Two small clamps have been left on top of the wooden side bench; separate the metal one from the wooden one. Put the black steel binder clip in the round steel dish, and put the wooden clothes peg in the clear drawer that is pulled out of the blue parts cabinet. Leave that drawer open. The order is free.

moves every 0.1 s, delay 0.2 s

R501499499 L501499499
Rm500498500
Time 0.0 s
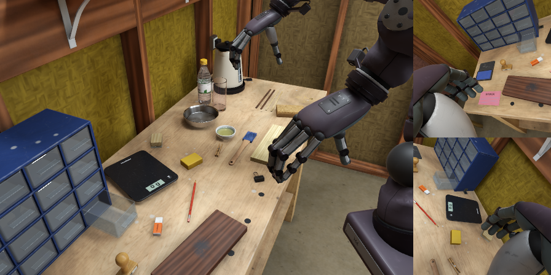C535 R535595482500600500401500483114t515476637i521609641m504609641r487610636l472611618e636553441 L544598365500600500599500517114t515524637i521391641m504391641r487390636l472389618e623550293

Ri498500500m500476498r500488501l500497502
Ri496500500m501443479r501451491l498472508
Ri495500500m502434452r502429464l501433494
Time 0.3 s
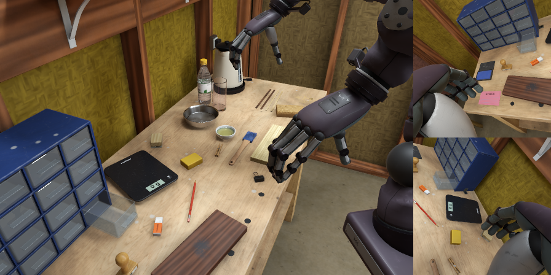C535 R535595482500600500401500483114t515476637i521609641m504608641r487610636l472611618e636553441 L544598365500600500599500517114t515524637i521391641m504391641r487390636l472389618e623550293

Ri496500500m502455446r504441438l505425460
Rm502483463r502471451l507454439
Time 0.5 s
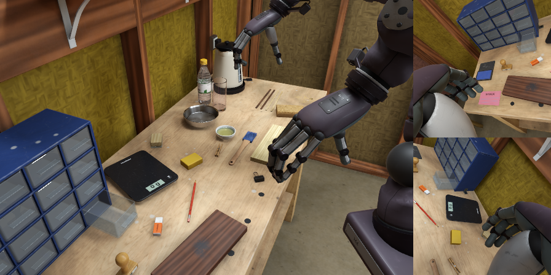C535 R535595482500600500401500483097t515476637i518609641m505565629r488576633l471593625e636553441 L544598365500600500599500517114t515524637i521391641m504391641r487390636l472389618e623550293

Rr502494476l504488456
Rm500499495r501499492l502502480
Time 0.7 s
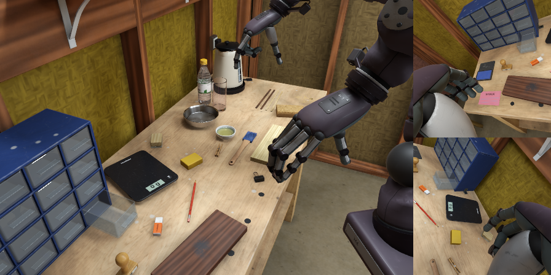C535 R535595482500600500401500483083t515475637i515609641m506537589r490533587l475533597e636553441 L544598365500600500599500517114t515524637i521391641m504391641r487390636l472389618e623550293

Rt500501500i500499500r500501494l501502494
R501503497t500511502i500488500
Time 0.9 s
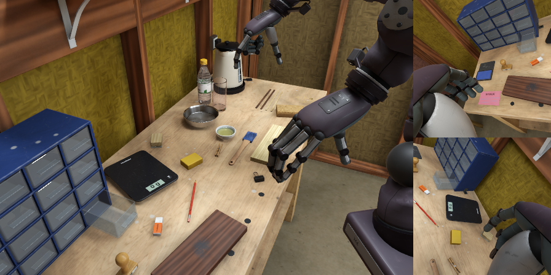C535 R535595482500600500401500483082t515475637i515609641m507535582r491531576l477531567e636553441 L544598365500600500599500517114t515524637i521391641m504391641r487390636l472389618e623550293

R502510494t500513502i500488500
R502521490499499500500t500515502i500488500
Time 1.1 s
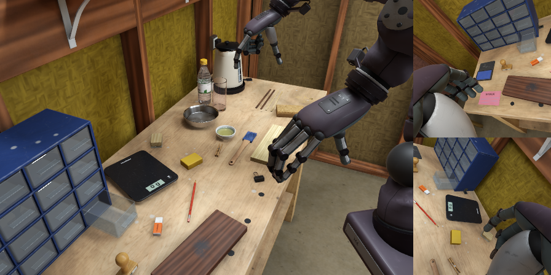C535 R535595482500600500401500483081t515476637i515608641m506535580r491532571l478532563e636553441 L544598365500600500599500517114t515524637i521391641m504391641r487390636l472389618e623550293

R503533486497499500500i500488500
R503543483496499500500i500488500
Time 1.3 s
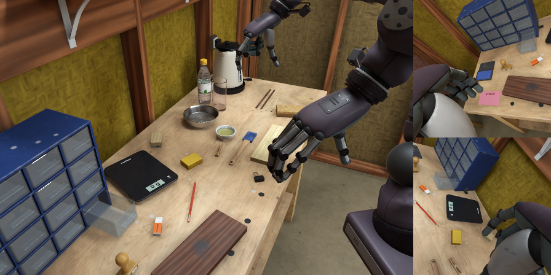C535 R535597481500600500401500483066t515485639i515598641m506535580r491532571l478532563e636553441 L544598365500600500599500517114t515524637i521391641m504391641r487390636l472389618e623550293

R503549481496499499500i500488500
R503551480496499499500t500504498i500489500
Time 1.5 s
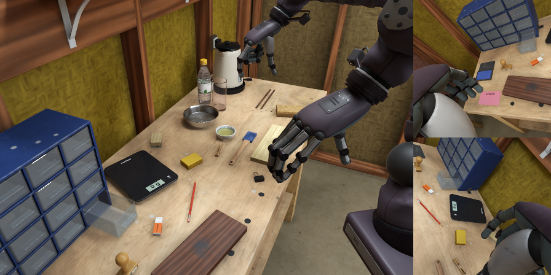C535 R535603479500600498402500482055t515493643i515591641m506535580r491532571l478532563e638553441 L544598365500600500599500517114t515524637i521391641m504391641r487390636l472389618e623550293

R503553480496499499500t500509499i500495500
R503553479496499500500t500511500i500495500
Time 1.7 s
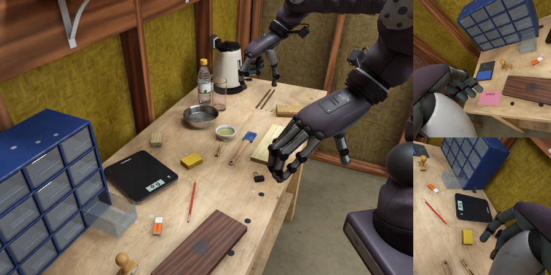C535 R535610477501600496402500482052t515493640i515585641m506535580r491532571l478532563e639553441 L544598365500600500599500517114t515524637i521391641m504391641r487390636l472389618e623550293

R503553479496498500500t500505500i500499500
R503553479496498500500t500506500i500489498m500500498r500500498l500500499
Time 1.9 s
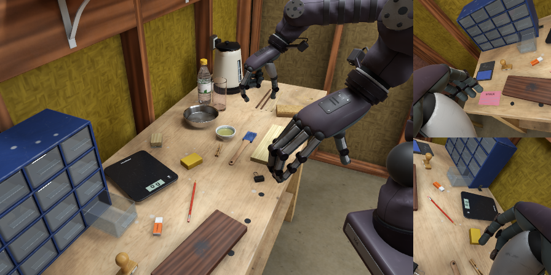C535 R536619473501600494402500481045t515497640i515579641m506535580r491532571l478532563e639554441 L544598365500600500599500517114t515524637i521391641m504391641r487390636l472389618e623550293

R503553479496498499500t500502500i500499500m501500500r500500499l500499500
R503553479496499499500m500500501
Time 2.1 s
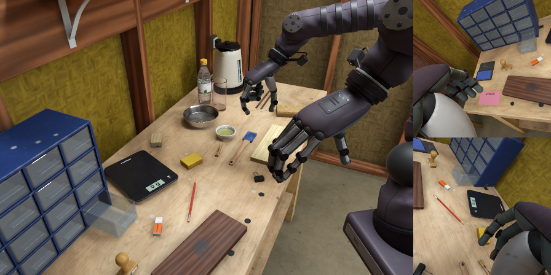C535 R536628470502600491402500481038t515503640i515578641m506535580r491532571l478532563e639554441 L544598365500600500599500517114t515524637i521391641m504391641r487390636l472389618e623550293

R503553479496499499500i500502501m500500501r500500501
R503553479496499500500t500501500i500502500
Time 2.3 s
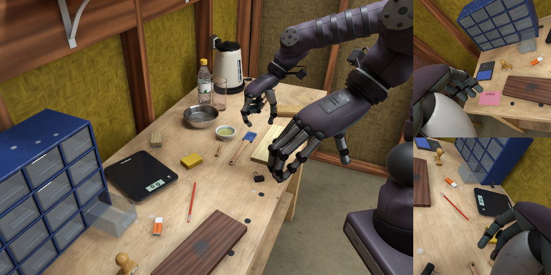C535 R537639465502599488402500479034t515506640i515574640m507535579r491532569l478531563e637554442 L544598365500600500599500517114t515524637i521391641m504391641r487390636l472389618e623550293

R503553480496499500500l500501500
R503551481497499499500
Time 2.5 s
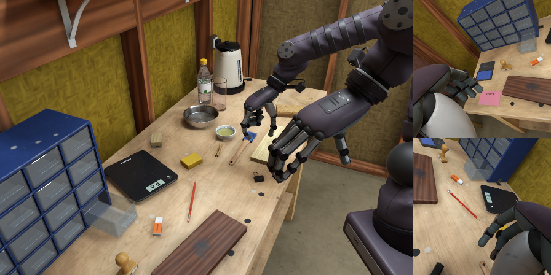C535 R537649462503599486402500478035t515505640i515575641m506535580r491532570l478531563e634554443 L544598365500600500599500517114t515524637i521391641m504391641r487390636l472389618e623550293

R503549482497499499500
R503541484497499499500
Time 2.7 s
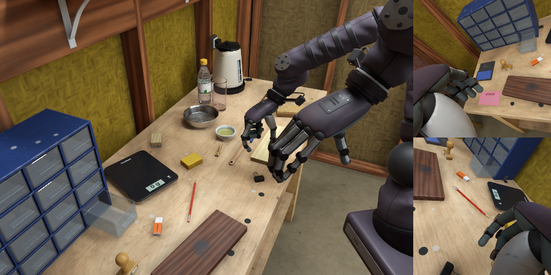C535 R537658458503599483403500478035t515506640i515577641m506535580r491532570l478532563e630554444 L544598365500600500599500517114t515524637i521391641m504391641r487390636l472389618e623550293

R502531488
R501518492
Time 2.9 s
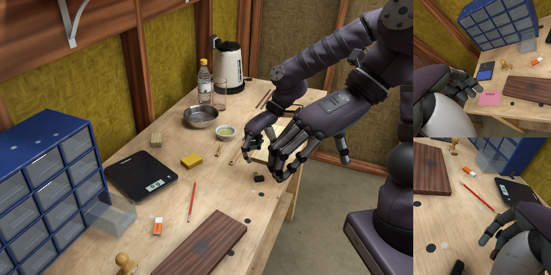C535 R538666455505598482403500477035t515506640i515577640m506535580r491532570l478532563e623554444 L544598365500600500599500517114t515524637i521391641m504391641r487390636l472389618e623550293

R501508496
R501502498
